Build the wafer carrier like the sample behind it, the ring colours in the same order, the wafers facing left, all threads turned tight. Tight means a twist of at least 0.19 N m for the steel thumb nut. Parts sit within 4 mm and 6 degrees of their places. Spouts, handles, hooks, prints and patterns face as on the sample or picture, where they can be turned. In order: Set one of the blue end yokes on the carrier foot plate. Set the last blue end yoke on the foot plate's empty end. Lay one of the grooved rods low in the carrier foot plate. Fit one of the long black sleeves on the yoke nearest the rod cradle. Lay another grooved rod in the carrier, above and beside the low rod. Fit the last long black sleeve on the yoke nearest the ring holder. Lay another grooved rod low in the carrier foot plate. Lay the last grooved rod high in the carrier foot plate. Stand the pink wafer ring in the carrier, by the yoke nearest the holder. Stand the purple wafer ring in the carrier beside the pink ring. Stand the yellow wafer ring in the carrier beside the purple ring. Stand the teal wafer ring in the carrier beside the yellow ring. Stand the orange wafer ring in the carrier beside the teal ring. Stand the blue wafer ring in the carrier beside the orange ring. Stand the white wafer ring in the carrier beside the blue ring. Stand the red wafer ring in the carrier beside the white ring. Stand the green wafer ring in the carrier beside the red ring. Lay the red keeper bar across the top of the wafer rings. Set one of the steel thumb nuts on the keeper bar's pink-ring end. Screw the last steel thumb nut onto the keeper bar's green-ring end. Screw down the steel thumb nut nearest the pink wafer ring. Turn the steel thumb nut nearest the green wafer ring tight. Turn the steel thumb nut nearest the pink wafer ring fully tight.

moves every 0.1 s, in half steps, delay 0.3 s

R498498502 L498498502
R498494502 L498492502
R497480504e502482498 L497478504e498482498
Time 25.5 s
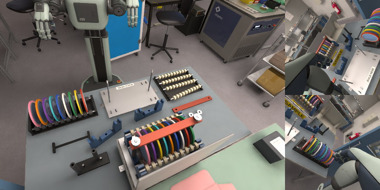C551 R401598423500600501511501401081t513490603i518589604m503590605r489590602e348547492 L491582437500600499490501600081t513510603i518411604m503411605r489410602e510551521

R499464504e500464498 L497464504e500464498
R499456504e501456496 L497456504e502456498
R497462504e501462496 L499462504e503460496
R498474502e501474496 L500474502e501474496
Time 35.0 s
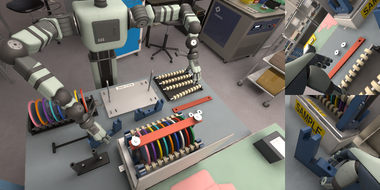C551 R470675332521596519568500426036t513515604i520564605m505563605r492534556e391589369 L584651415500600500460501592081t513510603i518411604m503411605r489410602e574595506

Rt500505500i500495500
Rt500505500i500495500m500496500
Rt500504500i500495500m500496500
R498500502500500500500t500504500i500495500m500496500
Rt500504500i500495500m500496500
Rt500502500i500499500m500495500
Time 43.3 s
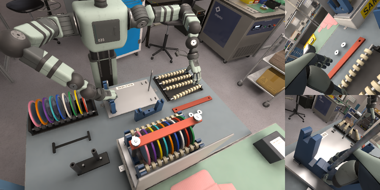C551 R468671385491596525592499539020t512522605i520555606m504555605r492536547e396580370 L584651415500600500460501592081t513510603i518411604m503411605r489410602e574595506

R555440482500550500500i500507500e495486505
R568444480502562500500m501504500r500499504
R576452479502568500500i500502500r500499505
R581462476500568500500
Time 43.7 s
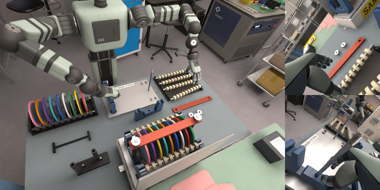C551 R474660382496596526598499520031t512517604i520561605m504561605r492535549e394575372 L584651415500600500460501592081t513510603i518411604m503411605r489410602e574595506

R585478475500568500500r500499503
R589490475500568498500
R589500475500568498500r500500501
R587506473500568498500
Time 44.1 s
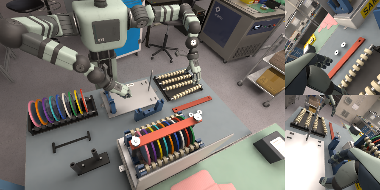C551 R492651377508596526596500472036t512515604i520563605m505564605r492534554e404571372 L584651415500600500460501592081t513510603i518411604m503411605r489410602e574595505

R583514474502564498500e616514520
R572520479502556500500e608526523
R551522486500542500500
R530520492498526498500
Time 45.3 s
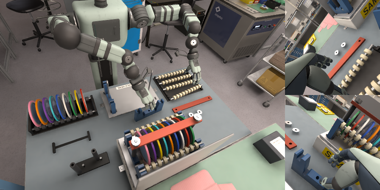C551 R522656369525596514549500413036t512515604i520564605m505564605r492534555e439575379 L584651415500600500460501592081t513510603i518411604m503411605r489410602e574595505

R498558500
R498558500
R498550502
R498538502
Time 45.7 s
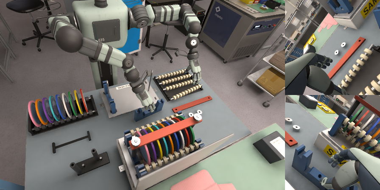C551 R522664368524596515549501413036t512515604i520564605m505564605r492534555e441581378 L584651415500600500460501592081t513510603i518411604m503411605r489410602e574595505

R498524502
R496510501
hold
R498500502
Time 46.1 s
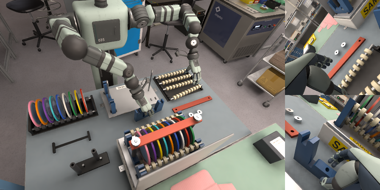C551 R523674368524596515549501413036t512515604i520564605m505564605r492534555e443587378 L584651415500600500460501592081t513510603i518411604m503411605r489410602e574595505

R498500502500500500500
hold
R498500502500500500500 Lr500501500
Li501500500m501500500r500517501
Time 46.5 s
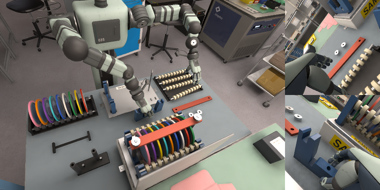C551 R523675368524596515549501413036t512515604i520564605m505564605r492534555e443587378 L584651415500600500460501592081t513510603i518411604m503411605r489410602e574595505

Li502500500r501544490
Lm502500500r502553464
Lr502536457
hold
hold
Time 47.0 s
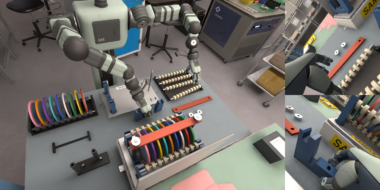C551 R523675368523596515549501413036t512515604i520564605m505564605r492534555e443587378 L584651415500600500460501592081t513510603i519411604m505411605r490455590e574595505

Lr500500495
Rt500502500i500498500m501499500 Lr500499496
Rt500505500i500495500m501496500
R498502502i500495500
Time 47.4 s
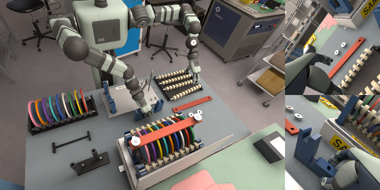C551 R523675368524596515549501413036t512515604i520564605m505564605r492534555e443587378 L584651415500600500460501592081t513511603i520411604m506411605r492467559e574595505

Rt500504500i500495500m500496500
Rt500504500i500495500m500496500
Rt500504500i500495500m500496500
Rt500504500i500495500m500496500
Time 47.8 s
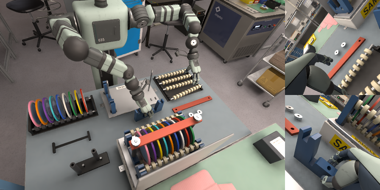C551 R523675368524596515549501413027t513519604i520558605m506560605r492534555e443587378 L584651415500600500460501592081t513511603i520411604m506411605r492466556e574595505

Rt500504500i500494500m500496500
Rt500499500i500499500m500496501
Rm500496500
Rt501507498i499494498m499498499
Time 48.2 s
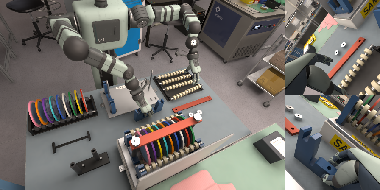C551 R523675368523596515549501413019t513522605i520553606m506554605r492534555e443587378 L584651415500600500460501592081t513511603i520411604m506411605r492466556e574595505

Rt502518495i498489497m499494497r500500498
Rt503527490i498485495m499489494
R496496501t503528489i498484494m499488494r500500497 L495500503t500498501i500504501m500502500
R496482501 L488516514t500495501i500508501m500505500
R498460502500500500500i497484494r500500498 L481534529t500492501i500510501m500508500
R501436504500496500500r500500498 L478552539t500490501i500510500m500510500
R503420509498490498500r500500498 L475560543t500490500i500510500m500511500
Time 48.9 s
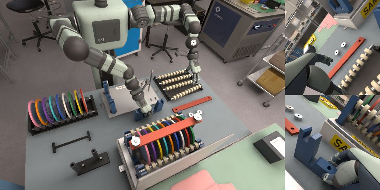C551 R522675368523596515549502413016t512524604i521552606m504553605r492534552e443587378 L584653416500600500460500592081t513508604i520416605m505413605r492466556e574597506

R505414519498476498500e474454500 L478556535t500489500i500511500m500511500
R510408528500460500500r500500498 L484542524t500489500i500511500m500511500e487526518
R514406539500446500500 L490522511t500489500i500510500m500511500e495504507
R519402545500438498500 Lt500490500i500504500m500505500
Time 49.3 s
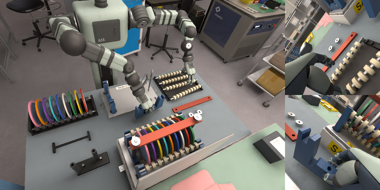C551 R523663370523596516554501416016t512524604i520552606m504553605r492534550e439577379 L580664423500600499460501592059t513497605i520427605m505424605r492466556e570612514

R523402550500434498500r500501499 Lt500497500i500503500m500505500
R522404554500432500500 Lt500497500m500504500
R519408558500432500500 Lt500497499i500504499m500503499r500500499
R514416565500432500500r500501499 Lt501484496i500509498m500508498r500500498
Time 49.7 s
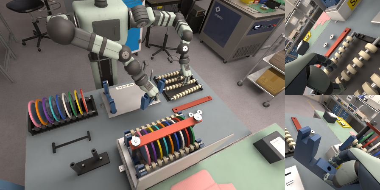C551 R527644378515596523583501444016t512524604i520552606m504553605r492534549e434567380 L579668425500600500460501592036t513485605i520437606m505435605r492466556e569613515

R503434573502432500500 Lt500499500i501500500m500501500r500500499
R492452580502434500500 Li500497501r500500501
R482474580500438498500 Lr500500501
R477492573500446498500 Li500498500
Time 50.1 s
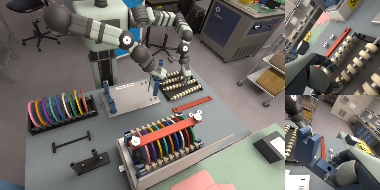C551 R530626391501596527600501492016t512524604i520552606m504553605r492535548e436561385 L579668425500600500460500592021t513476603i520444604m505442604r492466555e569613515

R477506555502462500500
R484512536502476500500
R491508517
hold
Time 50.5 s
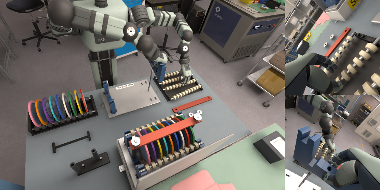C551 R526622407490596525594500534016t511524604i520552606m504553605r492536547e438560387 L579668425500600500460500592030t513482604i520439605m505439605r492466555e569613515

R496494501500500500500
R496494501
hold
hold
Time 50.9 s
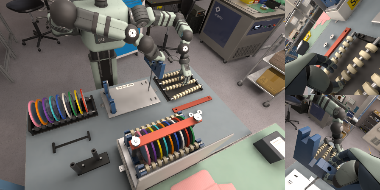C551 R525624410488596525591500541016t511524604i520552606m504553605r492536547e438560387 L579668425500600500460500592031t513482605i520439605m505439605r492466555e569613515

hold
R498498502
Ri497483493m501489495r500501499e505510497
R496496499
hold
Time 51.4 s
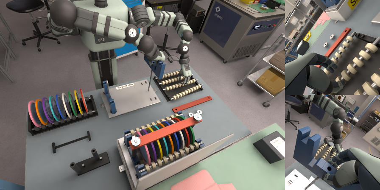C551 R525624410488596525591500541016t511524604i520552606m504553605r492536547e439560387 L579668425500600500460500592031t513482605i520439605m505439605r492466555e569613515

hold
hold
R497496504
R497498504498502502500
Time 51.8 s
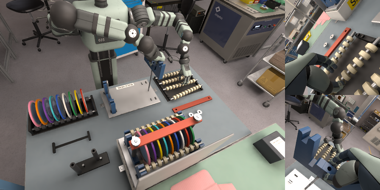C551 R525624410488596525591500541016t511524604i518552606m506553605r492537546e438561386 L579668425500600500460500592031t513482605i520439605m505439605r492466555e569613515

R495500503498504502500
R495500503500504502500
R495502503500502502500
R497504504
R498506502
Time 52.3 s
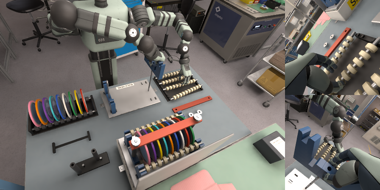C551 R525625410488596525592502539016t511524604i518552606m506553605r492537546e439561386 L579668425500600500460500592031t513482605i520439605m505439605r492466555e569613515

R496508501m499490496
R496506501
R496504501500502500500
hold
